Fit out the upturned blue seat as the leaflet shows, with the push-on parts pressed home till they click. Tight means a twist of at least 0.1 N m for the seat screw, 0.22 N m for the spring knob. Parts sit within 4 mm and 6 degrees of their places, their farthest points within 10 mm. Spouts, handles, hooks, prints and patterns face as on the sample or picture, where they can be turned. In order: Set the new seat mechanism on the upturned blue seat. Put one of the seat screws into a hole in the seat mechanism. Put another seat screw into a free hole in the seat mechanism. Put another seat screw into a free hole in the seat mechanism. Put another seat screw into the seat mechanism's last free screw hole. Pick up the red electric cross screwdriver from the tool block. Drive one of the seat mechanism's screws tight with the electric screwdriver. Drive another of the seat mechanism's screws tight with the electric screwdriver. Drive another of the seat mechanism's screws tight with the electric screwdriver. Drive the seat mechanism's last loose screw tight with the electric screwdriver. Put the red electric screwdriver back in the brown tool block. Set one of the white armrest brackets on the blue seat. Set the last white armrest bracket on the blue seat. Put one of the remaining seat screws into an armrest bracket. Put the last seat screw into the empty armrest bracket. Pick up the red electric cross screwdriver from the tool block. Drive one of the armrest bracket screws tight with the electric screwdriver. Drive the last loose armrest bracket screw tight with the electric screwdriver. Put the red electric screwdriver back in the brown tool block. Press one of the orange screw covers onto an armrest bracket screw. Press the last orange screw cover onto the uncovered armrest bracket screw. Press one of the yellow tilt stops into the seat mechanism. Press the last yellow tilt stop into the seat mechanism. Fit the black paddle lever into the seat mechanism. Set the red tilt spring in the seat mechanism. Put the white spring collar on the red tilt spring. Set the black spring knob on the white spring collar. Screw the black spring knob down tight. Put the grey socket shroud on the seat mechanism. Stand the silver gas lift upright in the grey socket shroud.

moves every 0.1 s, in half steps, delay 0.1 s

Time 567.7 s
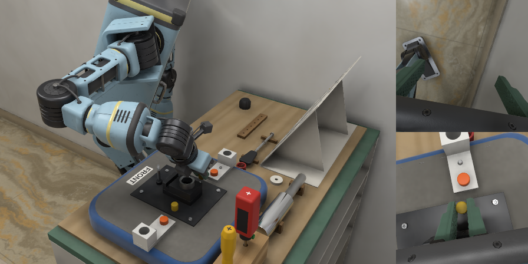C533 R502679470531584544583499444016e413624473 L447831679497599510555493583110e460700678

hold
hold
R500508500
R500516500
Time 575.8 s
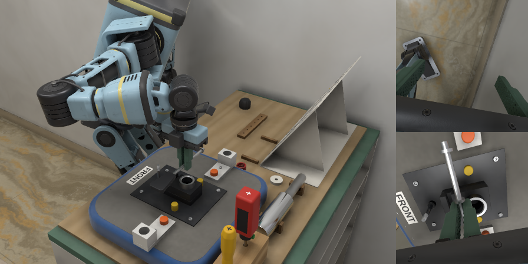C533 R487668461499600501583501444007e412623473 L447831679497599510555494583110e460701678

R433526453e455506532
R459534471498500501500e473506521
R483534487
R497522495
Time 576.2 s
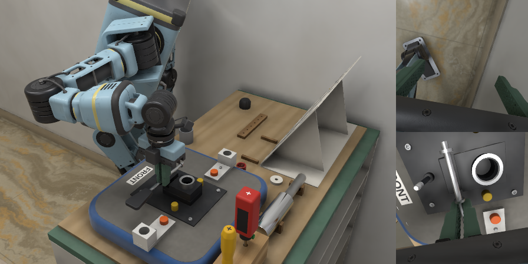C533 R477674454499600500583501444007e405624478 L447831679497599510555494583110e460701679

R500508500
hold
hold
R500508500
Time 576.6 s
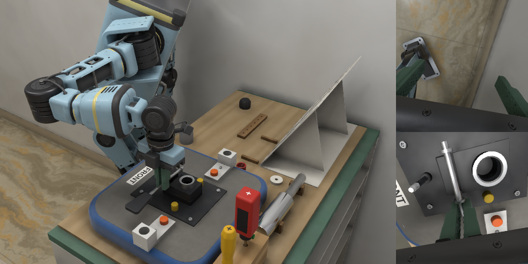C533 R477675454499600500583501444007e405624479 L447831679497599510555494583110e460701679

R500516500
R500518500
R500518500
R500518500
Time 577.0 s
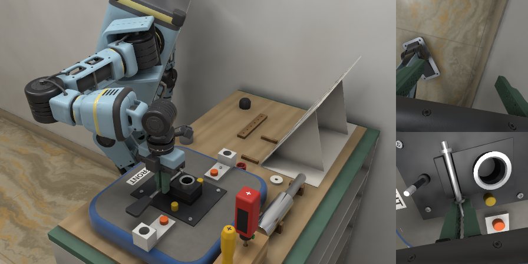C533 R477679454499600500583501444007e405624479 L447831679497599510555494583110e460701679

R500518500
R500518500500498500500
R500522500e502508499
hold
